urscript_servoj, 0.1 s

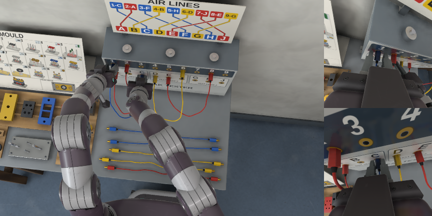R joints -37 61 7 73 84 -23 -54, 620 123 169, 72 6 -69, 1 -100 -7, 17. L joints 12 35 13 100 -57 -21 55, 620 235 255, 72 -16 -68, -2 -98 22, 27. Torso joints 783. Base. Camera 127 -16 1487, 28 3 -96, 11 -99 0
servoj([-0.6459, 1.0577, 0.1257, 1.2760, 1.4604, -0.4050, -0.9400]) # right
rq_move(208) # right
servoj([0.2022, 0.6037, 0.2316, 1.7394, -0.9883, -0.3738, 0.9552]) # left
rq_move(181) # left
set_torso([0.783])
set_base([0.000, 0.000, 0.0000])

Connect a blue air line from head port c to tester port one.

servoj([-0.6464, 1.0547, 0.1283, 1.2786, 1.4563, -0.4054, -0.9357]) # right
rq_move(181) # right
servoj([0.2019, 0.6011, 0.2341, 1.7413, -0.9842, -0.3747, 0.9510]) # left
set_base([0.000, 0.000, 0.0001])
